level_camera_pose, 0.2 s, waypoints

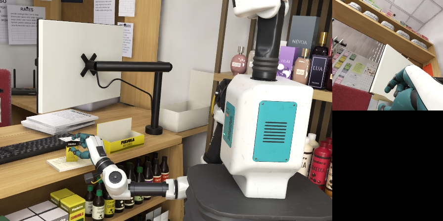R -294 432 1212, -83 13 54, 0 -97 23, 13, tips 15 27 124, 15 66 125, 7 43 75, -10 40 66, -21 39 59. Camera 526, 2 23 97, 100 -8 0
R426608553417513554500403523013t500500500i500500500m500500500r500500500l500500500

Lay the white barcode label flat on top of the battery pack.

R434608548414513550499403522013t499499501i499501500
